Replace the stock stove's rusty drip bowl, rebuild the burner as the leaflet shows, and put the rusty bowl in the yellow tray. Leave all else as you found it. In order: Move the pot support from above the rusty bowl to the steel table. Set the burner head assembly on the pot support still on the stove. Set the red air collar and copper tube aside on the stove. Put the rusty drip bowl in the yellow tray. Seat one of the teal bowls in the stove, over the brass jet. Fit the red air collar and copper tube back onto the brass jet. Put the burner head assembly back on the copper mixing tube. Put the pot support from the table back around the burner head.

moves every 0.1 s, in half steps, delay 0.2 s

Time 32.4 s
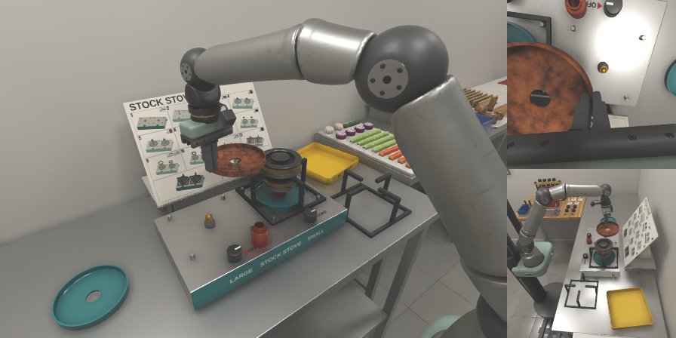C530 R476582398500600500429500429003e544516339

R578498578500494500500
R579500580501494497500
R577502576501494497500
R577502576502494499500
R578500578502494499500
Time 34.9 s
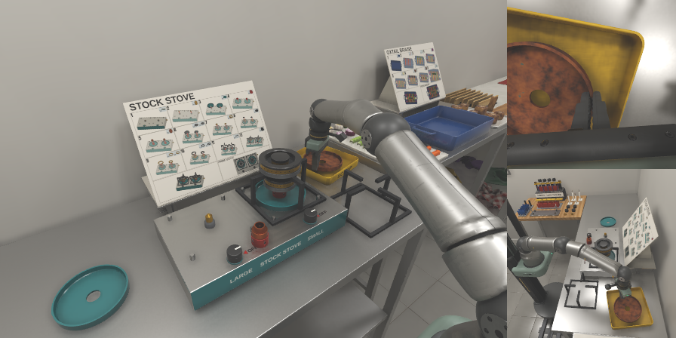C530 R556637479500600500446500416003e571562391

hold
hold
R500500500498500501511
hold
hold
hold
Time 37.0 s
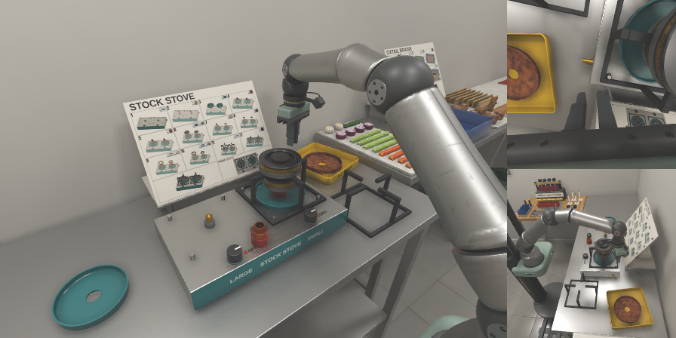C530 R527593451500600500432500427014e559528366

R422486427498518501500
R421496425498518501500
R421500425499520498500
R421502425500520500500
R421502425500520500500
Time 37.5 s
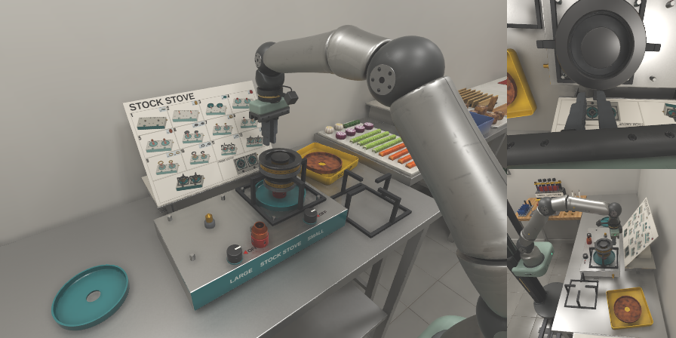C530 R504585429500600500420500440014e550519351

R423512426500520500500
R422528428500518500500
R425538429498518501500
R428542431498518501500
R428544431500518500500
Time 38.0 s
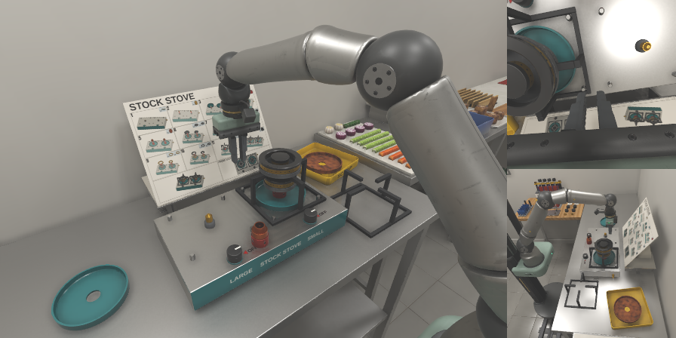C530 R485588411500600501411501455014e544518343

R425544429500518500500
R425544429500516500500
R428542431501516502500e455520469
R428542431500516500500
R425542429500516500500
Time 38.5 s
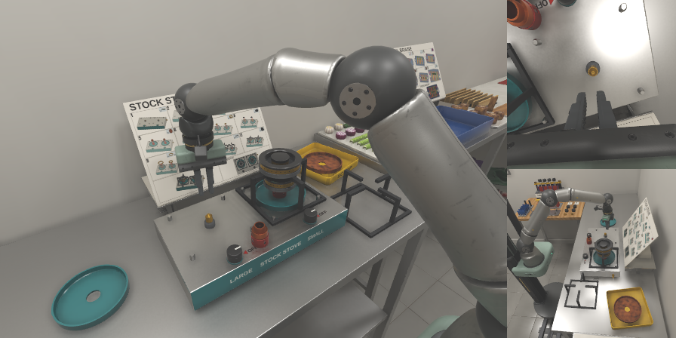C530 R464600391501600500404501471014e533522336

R426544431500516500500
R428544431501514502500
R428544431501514502500
R427544429500514500500
R428544431500512500500
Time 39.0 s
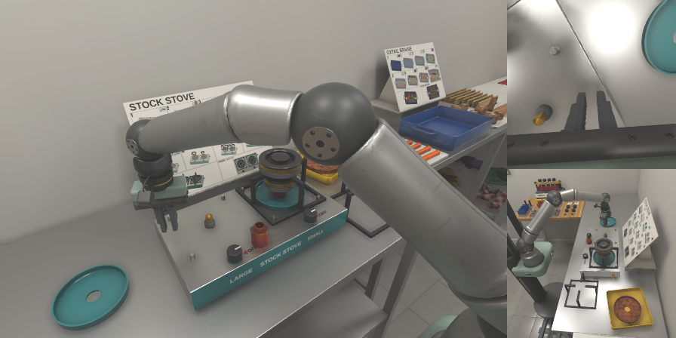C530 R444612372501600500401501486014e520531329

R428546432500510500500
R439542441499510503500
R453534455499508503500
R471518473
R488508488500500500500
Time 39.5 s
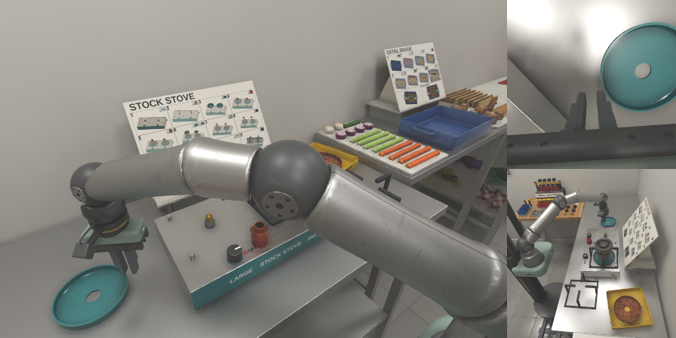C530 R424625352500600500400500498014e506548321

hold
R501500502
hold
hold
R502512504
R502526506
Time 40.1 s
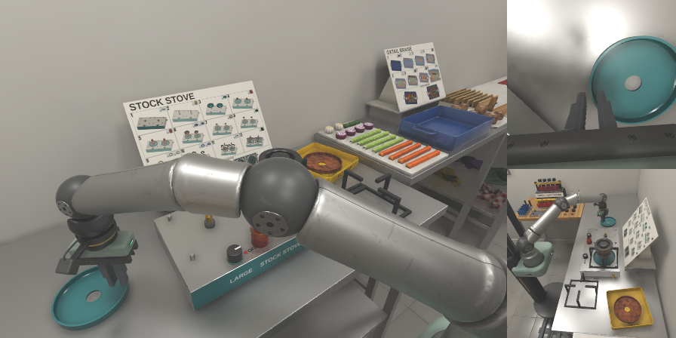C530 R421627349500600500400500499014e505550321

R504536505
R503536501
R500536500
R498532501
R500520500
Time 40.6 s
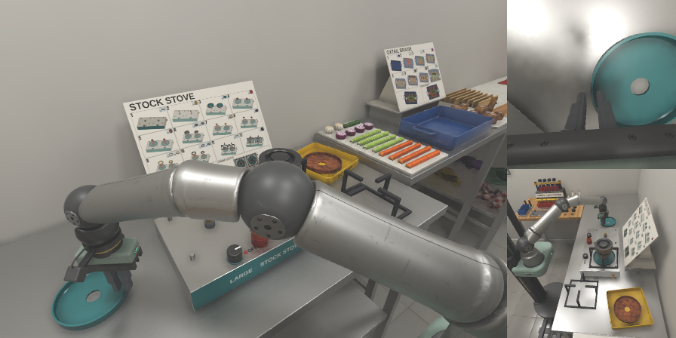C530 R422634350500600500400500499014e504552321

hold
hold
hold
R500500500500500500486
hold
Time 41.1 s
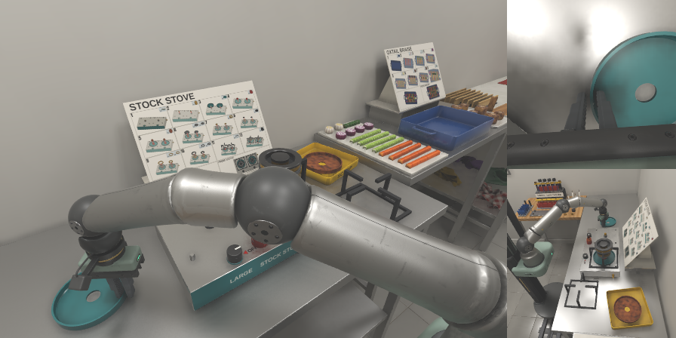C530 R422639350500600500400500499014e503554321

hold
hold
R500496500
R500482500
R500464500
R498452501
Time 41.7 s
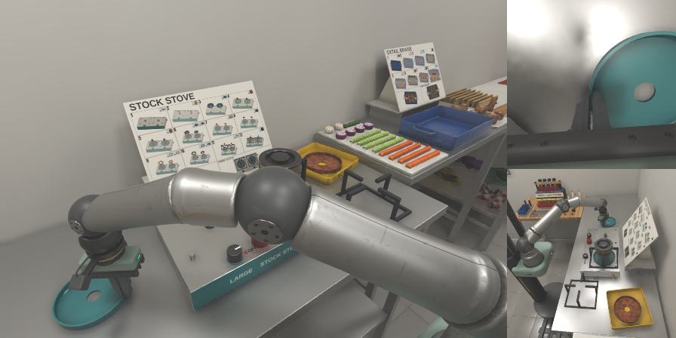C530 R422637350501600500400501499003e503553321

R498454501
R500472500
R500488500
hold
hold
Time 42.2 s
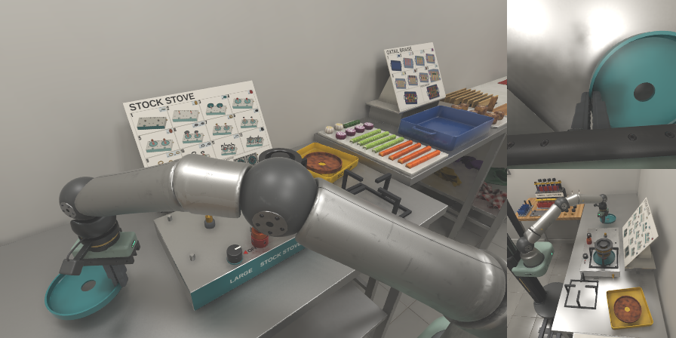C530 R422628350501600500400501499003e505550321

R518486512
R540468524
R561452537
R570446544501498502500
R581452549500496500500
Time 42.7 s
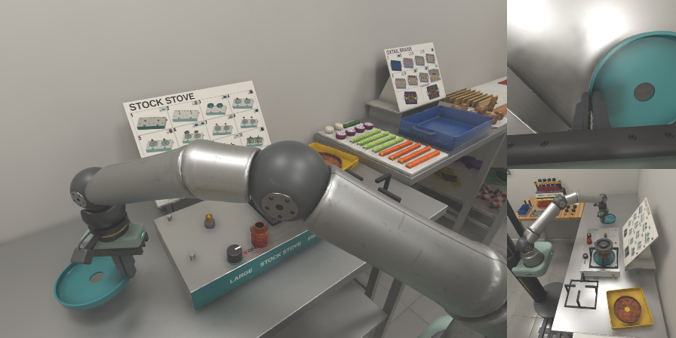C530 R430623355500600500400500499003e510541322

R587460553500496500500
R589466556500496500500
R590468555500496500500
R590470554500496500500
R590472554500496500500
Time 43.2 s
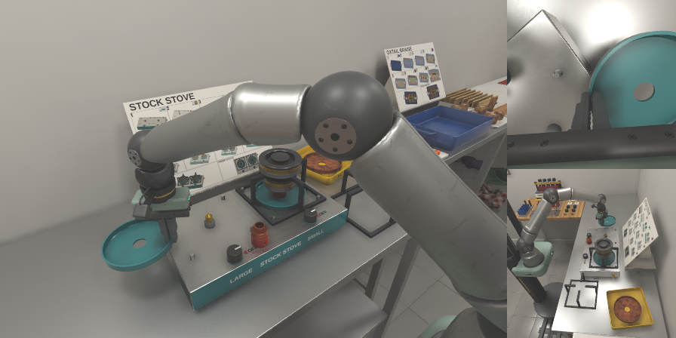C530 R453612370500600500400500494003e527523326

R590478555
R591484557500498500500
R585494553500496500500
R573506545
R550528531
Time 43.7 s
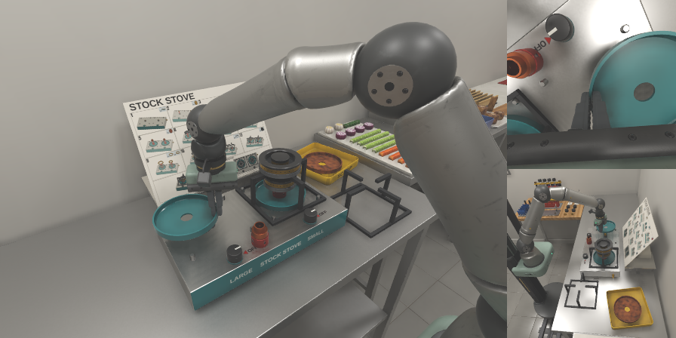C530 R476607384500600500400500491003e539515329

R528546516
R511544506
R503530501
R500522500
R500520500
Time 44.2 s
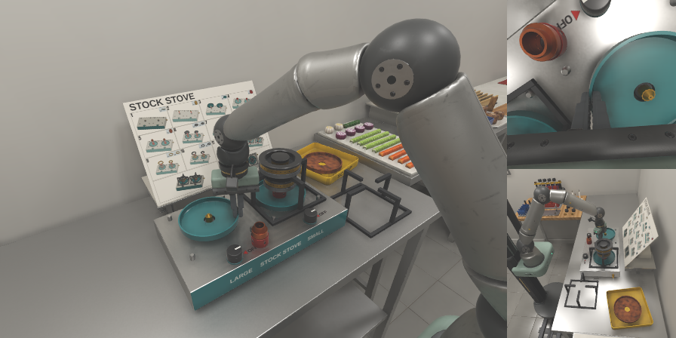C530 R486616390501600500400501491003e542514333

R498512501
hold
R500500500
hold
R500500500500500500540
R500500500500500500540
R500500500500500500540
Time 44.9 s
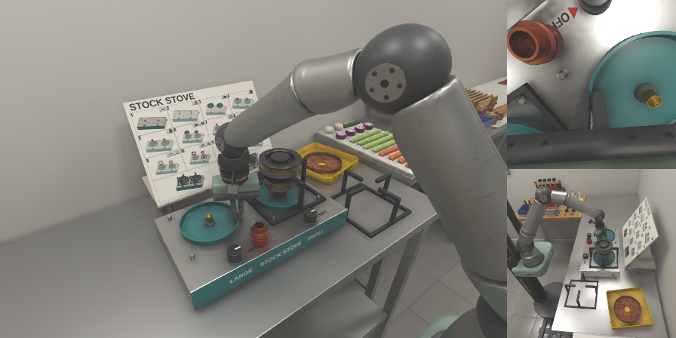C530 R486620390500600500400500491003e541516334

R500500500500500500519
hold
hold
R500498500
R502482499
R504462494500498500500
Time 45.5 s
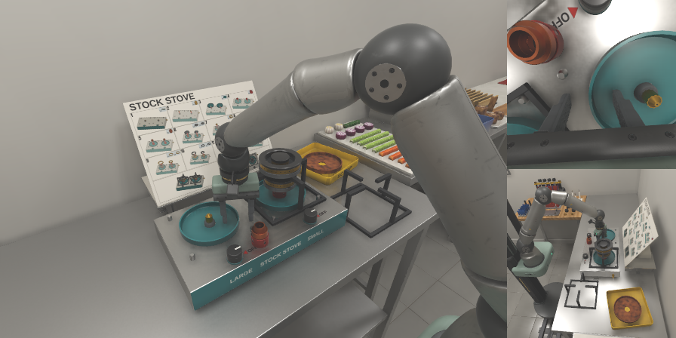C530 R486620390500600500400500490057e541516334

R515448479500494500500
R527444465500490500500
R538448452500484500500
R542454446500480500500
R540464446499480498500
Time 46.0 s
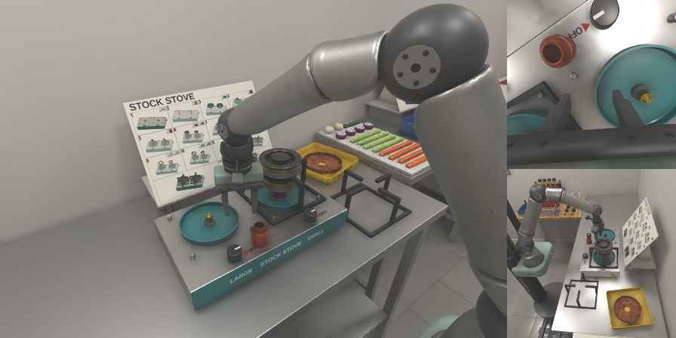C530 R489609385500600500401500486057e547510329

R534478456499484498500
R522500469500490500500
R514516481
R505516491
hold
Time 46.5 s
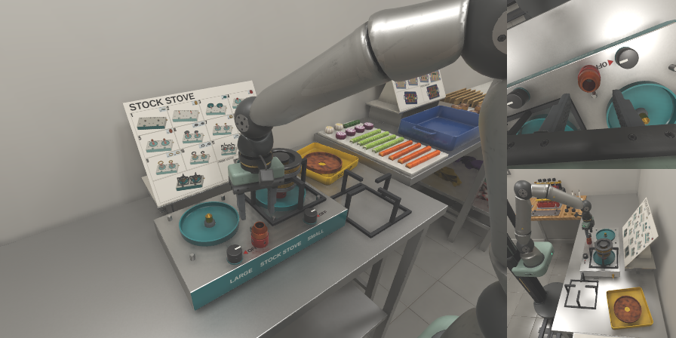C530 R499602372500600501404500471057e560502320

hold
hold
R503522501
R503544501497498499500
R500558500
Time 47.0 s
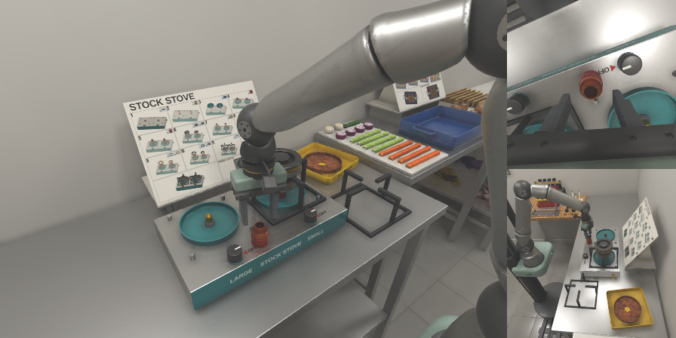C530 R499604372500600501404500471057e560502320

R500560500500500500500
R500550500
R500536500
R500518500
hold
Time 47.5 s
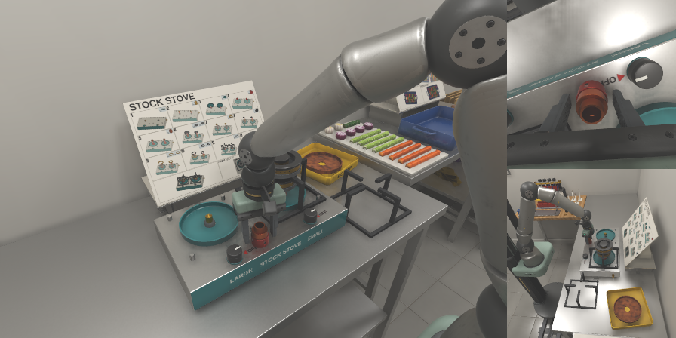C530 R500619372501600500405500470057e554505324

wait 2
R500500500500500500460
R500500500500500500460
R500500500500500500460
R500500500500500500490
R500490500500500500490
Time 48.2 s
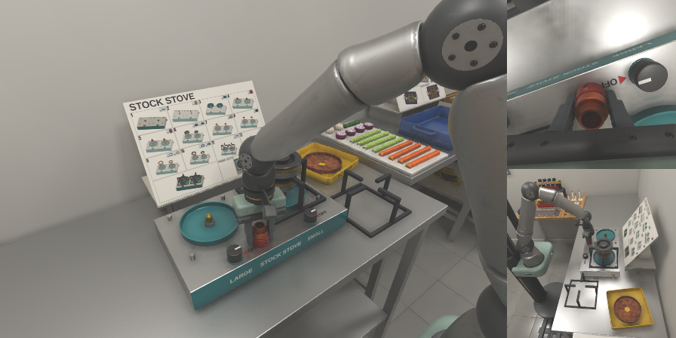C530 R499620372500600500405500470041e553506325

R500472500500500500490
R500456500
R500448500
R500458500
hold
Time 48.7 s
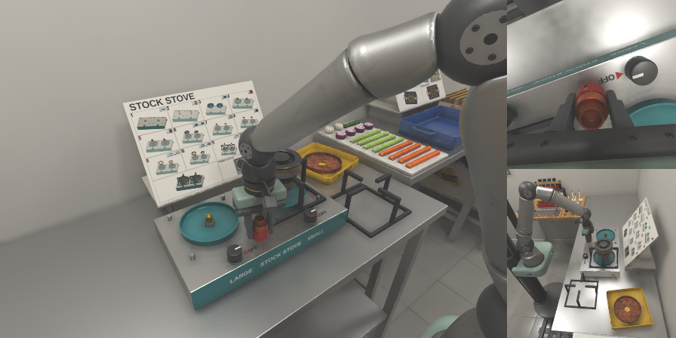C530 R500612372500600500405500470041e557504322

hold
R498500501
hold
R489498505
R471496514
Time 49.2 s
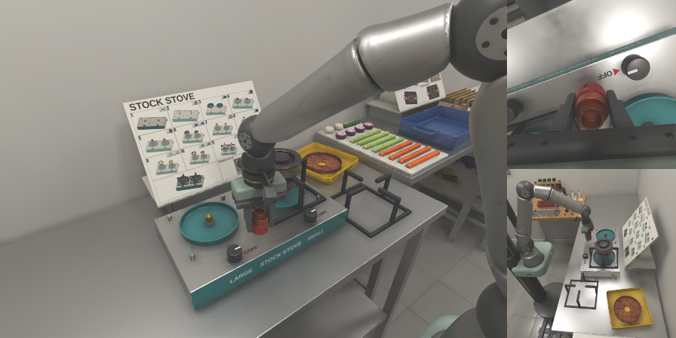C530 R499610372500600500405500470041e557503322

R450492525e460520512
R430490536
R419490540
R416490544
R419494540
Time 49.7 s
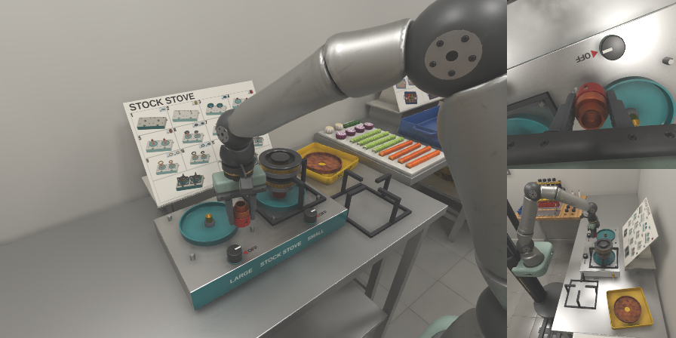C530 R484608379501600500405501470041e546510327

R428506535
R446522527
R468540516
R487544505
R496532502
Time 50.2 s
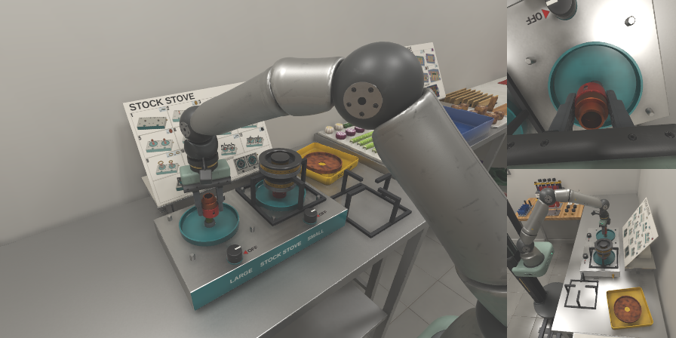C530 R467612387501600499405500470041e533522334

R500522500
R500520500
R500516500
hold
hold
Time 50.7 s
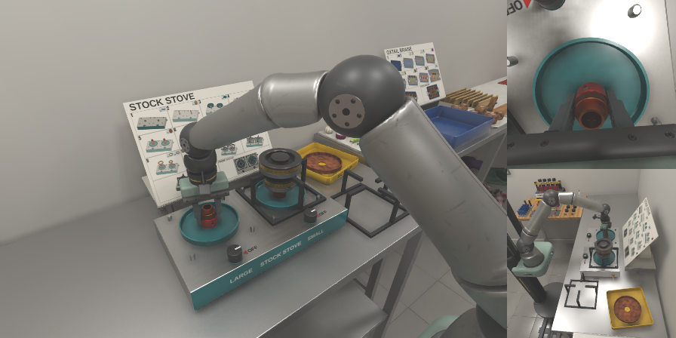C530 R467619388500600500405500470041e531524336

R502502499500500500516
hold
hold
hold
R500496500
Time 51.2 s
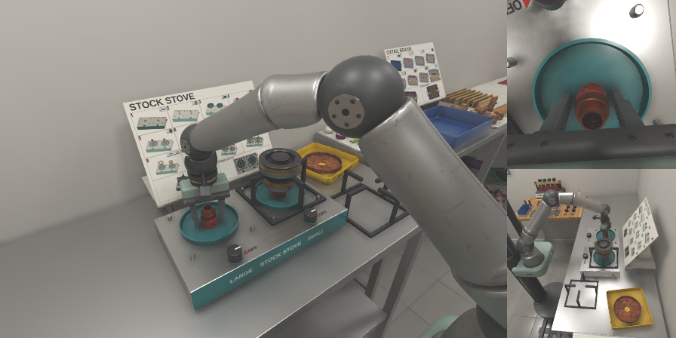C530 R467619388500600500405500470057e531524336

R498474501
R501448502
R509428505
R520420511500498500500
R541424526500494500500
R562428539500492500500
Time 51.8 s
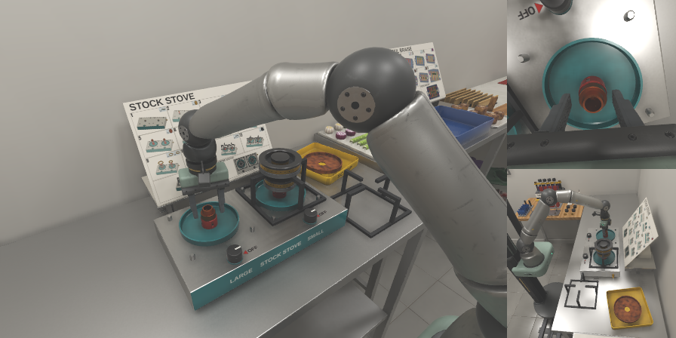C530 R468609388500600500405500470057e534521334

R570430544500490500500
R571434546500488500500
R577446550499486498500
R585460553499486498500
R588468554500486500500
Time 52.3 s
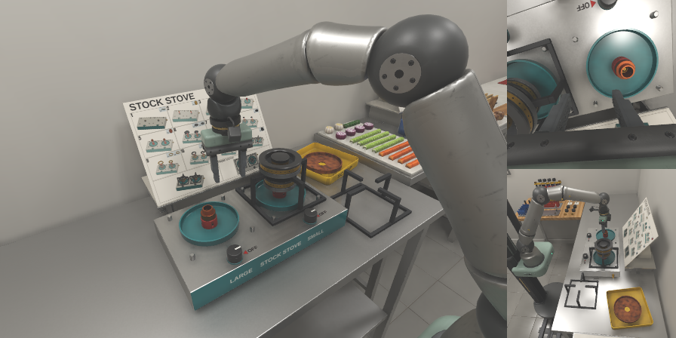C530 R484589398500600500407500462057e546513335

R589472556500484500500
R583474552500486500500
R574480547500490500500
R553498534500494500500
R532516519499496498500
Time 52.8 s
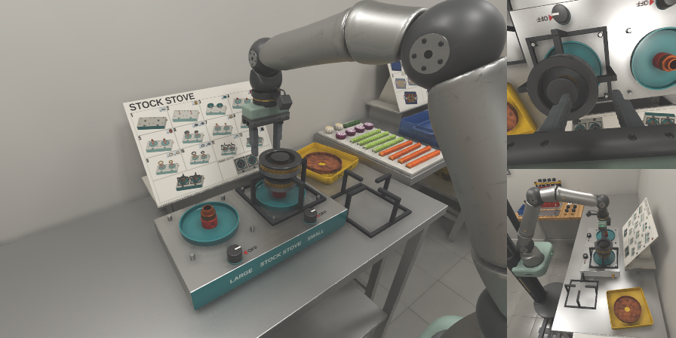C530 R509579415500600500414500449057e558509339

R514514507
R503504503502500499500
hold
hold
R500520500
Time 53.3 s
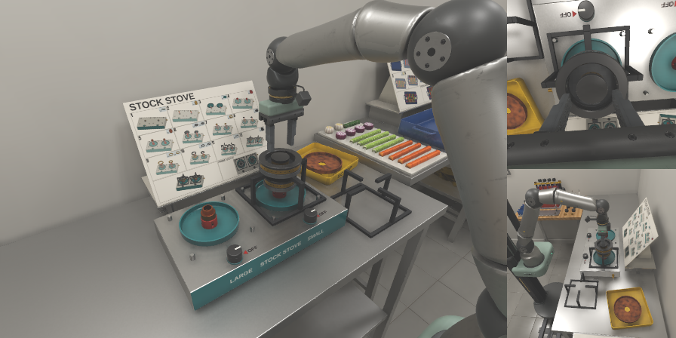C530 R516581418500600500416500447057e559510340

R500538500
R498542501
R499538498
R500534500
R500530500
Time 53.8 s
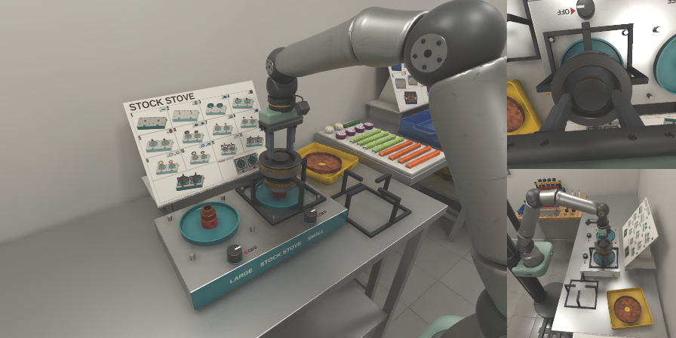C530 R515588418500600500415500447057e558510341

R500518500
hold
hold
R500500500500500500516
hold
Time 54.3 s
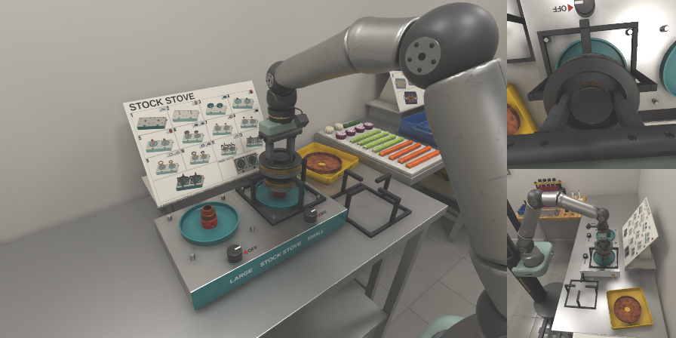C530 R515594418500600500415500447057e557511342

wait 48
R500498500
R500488500
R500478500
R500464500
R500460500
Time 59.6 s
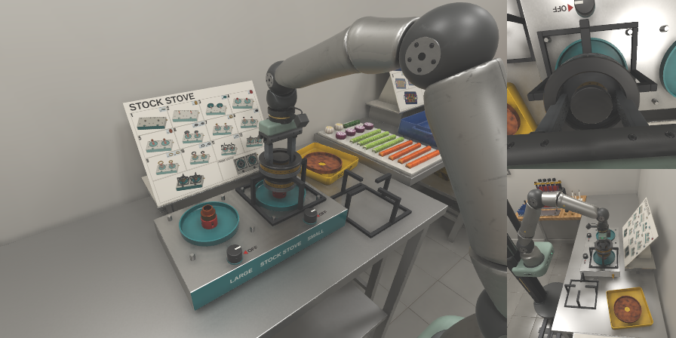C530 R515593418500600500415500447063e558511342

R500472500
R500486500
hold
hold
hold
R491482493
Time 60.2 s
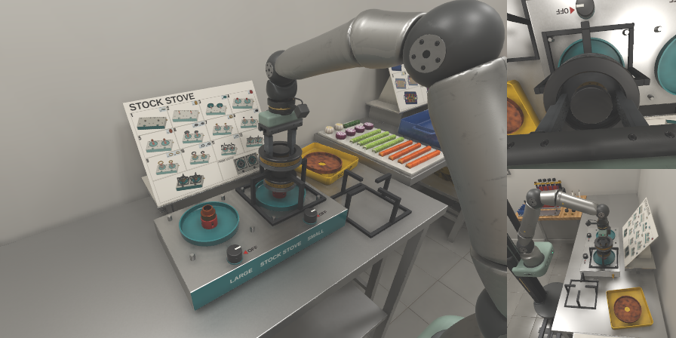C530 R515588418500600500415500447063e558510341

R479472485
R455480471
R437496459
R423506450
R420506449
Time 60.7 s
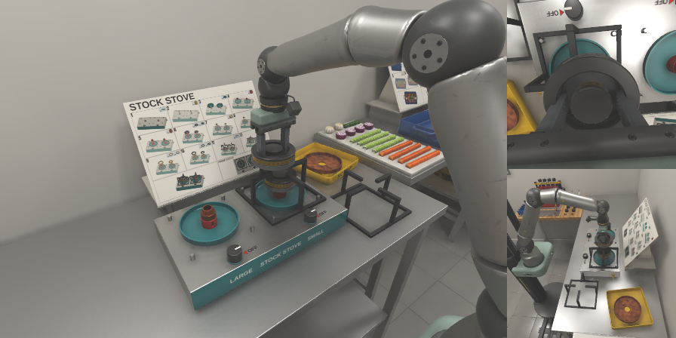C530 R506586413500600500415500447063e556510339

R419506447
R417504446
R417504448
R420508449
R425524451
